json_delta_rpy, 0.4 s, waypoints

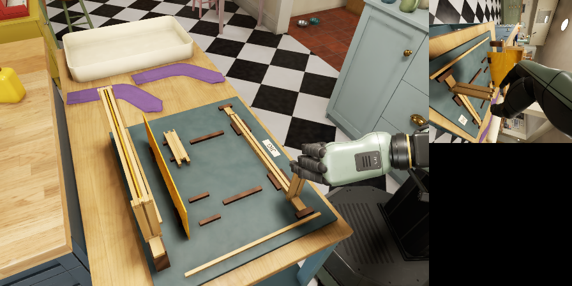R 549 180 174, 34 -72 -60, 92 39 4, 31, tips 19 21 149, 20 91 150, 8 52 90, -14 48 79. Base. Camera 775 577 658, -3 -68 -73, -100 4 1

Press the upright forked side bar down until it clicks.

{"arm": {"position": {"x": 11.4, "y": 2.0, "z": 9.5}, "rotation": {"roll": 13.4, "pitch": 6.2, "yaw": 0.8}, "thumb": {"thumb_x": 0.3, "thumb_y": -0.6, "thumb_z": 0.0}, "index": {"index_x": -0.2, "index_y": 0.1, "index_z": 0.0}, "middle": {"middle_x": 0.3, "middle_y": 0.3, "middle_z": 0.2}, "ring": {"ring_x": 0.0, "ring_y": 0.0, "ring_z": 0.1}}, "base": {"forward": -0.2, "left": 0.0, "turn_left": 0.0}}
